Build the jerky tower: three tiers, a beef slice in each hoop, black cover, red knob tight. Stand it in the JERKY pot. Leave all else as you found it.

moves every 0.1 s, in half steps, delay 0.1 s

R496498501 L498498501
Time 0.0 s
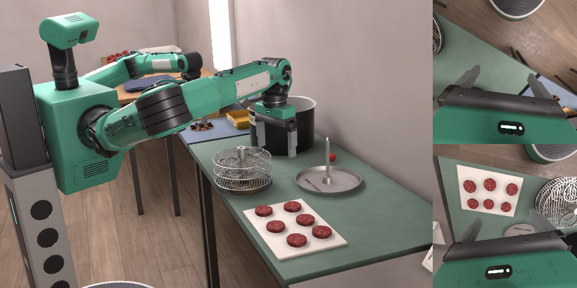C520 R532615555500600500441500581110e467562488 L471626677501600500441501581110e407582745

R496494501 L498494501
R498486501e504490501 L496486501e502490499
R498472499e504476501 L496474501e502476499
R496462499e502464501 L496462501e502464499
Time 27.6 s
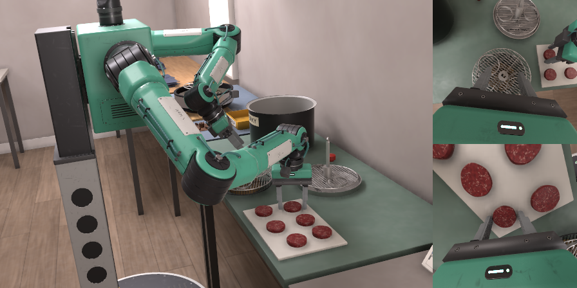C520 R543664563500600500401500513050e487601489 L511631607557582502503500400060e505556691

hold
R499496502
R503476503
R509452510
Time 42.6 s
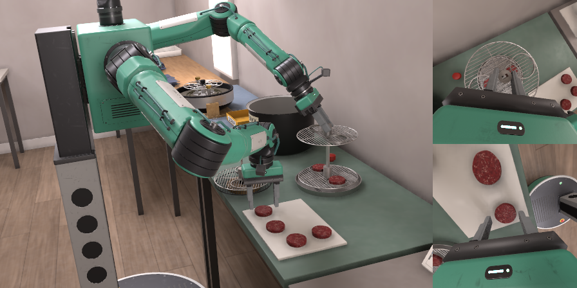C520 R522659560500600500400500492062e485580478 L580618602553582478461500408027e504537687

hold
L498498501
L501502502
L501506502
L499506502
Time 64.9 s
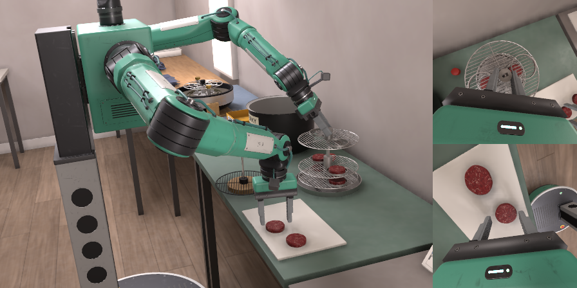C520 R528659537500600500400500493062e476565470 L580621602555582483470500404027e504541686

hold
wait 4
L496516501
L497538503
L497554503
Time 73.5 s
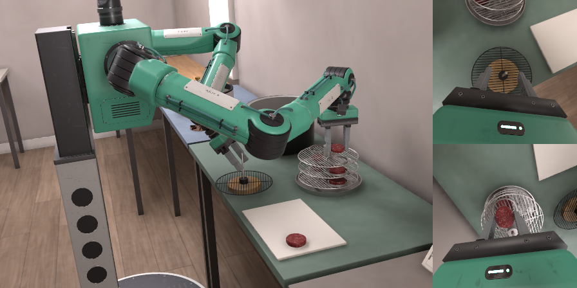C520 R582632592500600500400500493042e523590521 L511645607555582483471501404060e504555694

hold
R496512501
R496528501
R496534501
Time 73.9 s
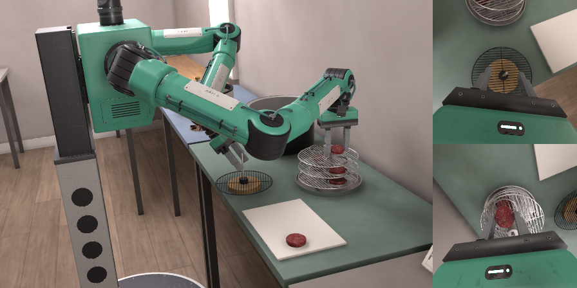C520 R582635592500600500400500493042e522591521 L511645607555582483471501404060e504555694

R498526501
R498514501
R496504501499500498516
hold
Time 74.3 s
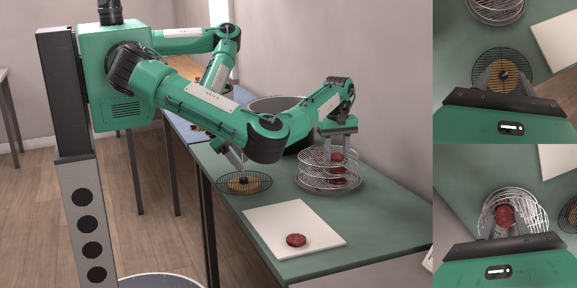C520 R582639592500600500400500492054e521593521 L511645607555582483471500404060e504555694

hold
hold
R498494501500500500504
R495472495
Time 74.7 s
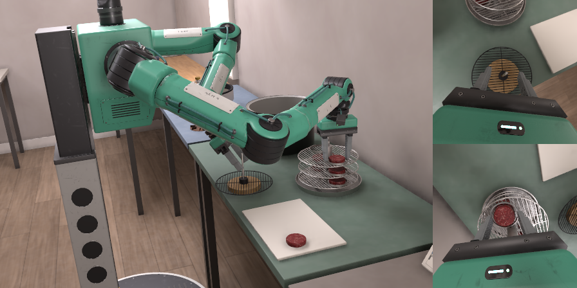C520 R582639592500600500400500492062e521593521 L511645607555582483471501404060e504555694

R487452481
R465460445
R443484409
R432508390
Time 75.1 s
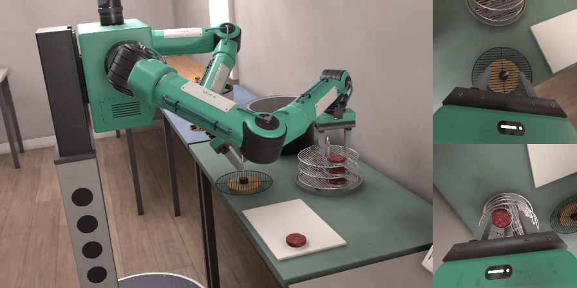C520 R576632581501600500400501493062e516589509 L511645607555582483470500404060e504555694

R432522388
R433538391e422470407
R434546395
R435548395
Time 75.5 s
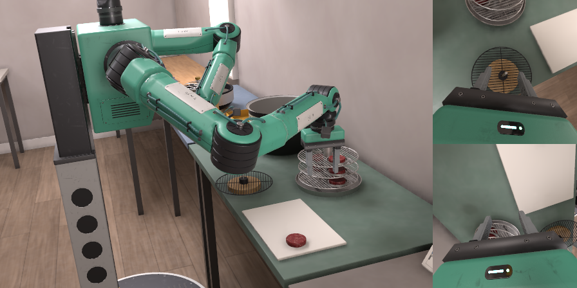C520 R562640557501600500400501492062e499583488 L511645607555582483471500404060e504555694

R435550395
R435548395
R435550395
R436548399
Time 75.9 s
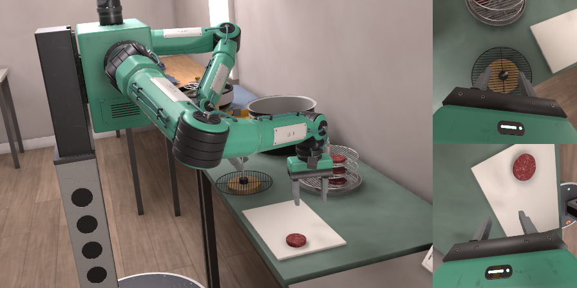C520 R549651535500600501400501493062e482571474 L511645607555582483470500404060e504555694

R440544406498500501500
R455532429
R469520452
R484510477
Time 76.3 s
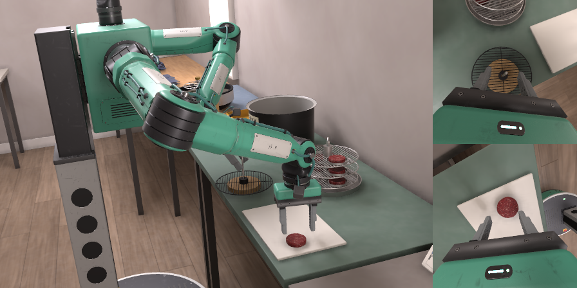C520 R539659519500600500400500492062e473560469 L511645607555582483471501404060e504555694

hold
R498498501
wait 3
R498502501
R498506501
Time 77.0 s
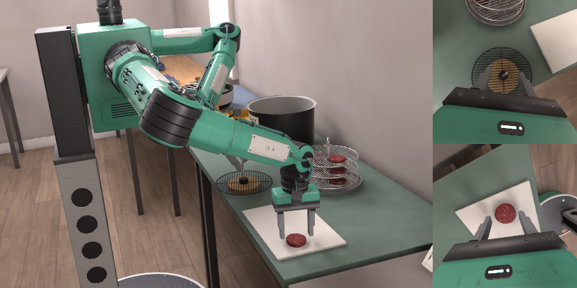C520 R539659518500600500400500493062e473559469 L511645607555582483471501404060e504555694

R496508501
R496508501
R496508501
R498508501
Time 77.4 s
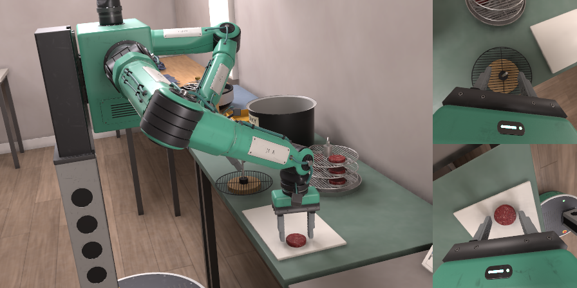C520 R539661518500600500400500493062e473560469 L511645607555582483471501404060e504555694

R499508502
R499508502
R496508501
R496508501
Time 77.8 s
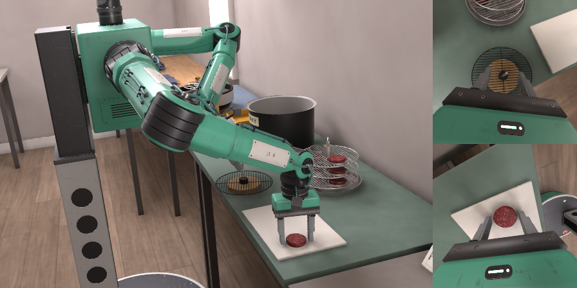C520 R539664518500600500400500493062e474562469 L511645607555582483471501404060e504555694

R498498501
hold
hold
hold
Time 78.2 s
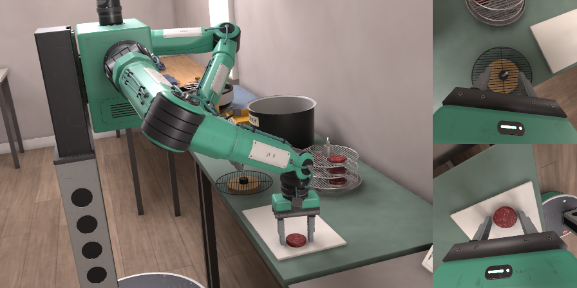C520 R539664518500600500400500493062e474562469 L511645607555582483471501404060e504555694

hold
hold
R496498501500500500478
hold
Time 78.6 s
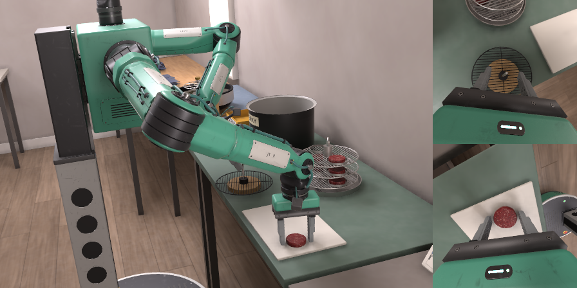C520 R539664518500600500400500493052e474562469 L511645607555582483471500404060e504555694

hold
hold
R499492502
R500468506
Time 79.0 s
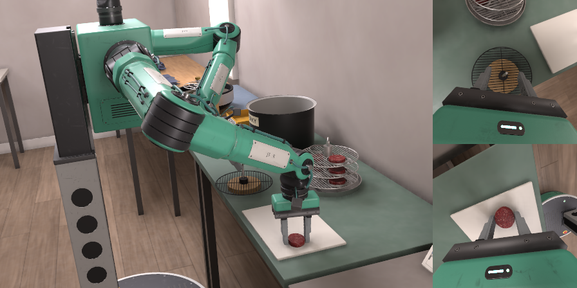C520 R539664518500600500400500493043e474562469 L511645607555582483471501404060e504555694

R500442516
R499424552
R501418584
R502418605
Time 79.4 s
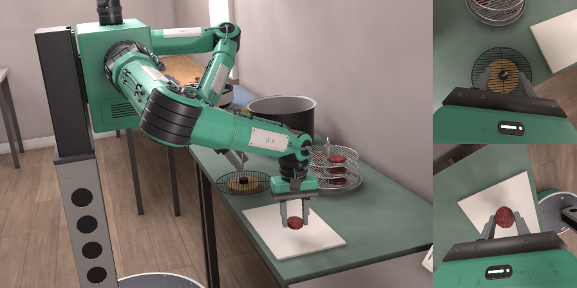C520 R539649527500600500400500492042e474560470 L511645607555582484471501404060e504555694

R504420613
R510428617
R515440620
R524460626
